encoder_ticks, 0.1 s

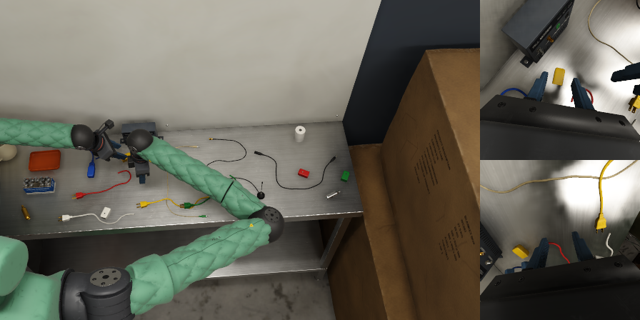R joints 54 57 -59 123 -102 93 -42, 632 -244 65, -2 14 -99, -98 -20 -1, 46. L joints 95 21 -110 106 71 -42 32, 738 -158 62, 25 -46 -85, -88 -48 0, 46. Torso joints 731. Camera -291 -546 1624, 53 -4 -85, -4 -100 2
2661,2692,1375,3443,889,3111,1575,46,3124,2290,792,3249,2855,1570,2417,46,731

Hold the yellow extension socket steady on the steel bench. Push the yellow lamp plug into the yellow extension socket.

2651,2710,1378,3470,891,3105,1584,37,3120,2287,791,3244,2856,1573,2408,37,731
